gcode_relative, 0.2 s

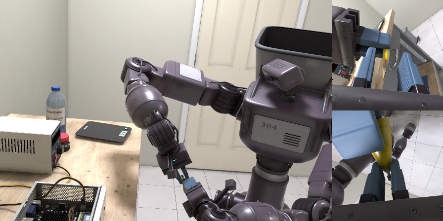R 551 -242 980, -31 40 -87, 49 -71 -50, 13. L 592 -194 978, -77 -64 -1, -32 40 -86, 36. Camera 1403 36 1516, -87 -37 -34, -42 90 10

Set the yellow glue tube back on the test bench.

T1 G91 G1 X10.7 Y-32.1 Z-11.9 A-7.7 B1.9 C-13.7 S12.5
T2 G91 G1 X13.7 Y12.3 Z0.8 A0.6 B-0.8 C1.0 S36.2
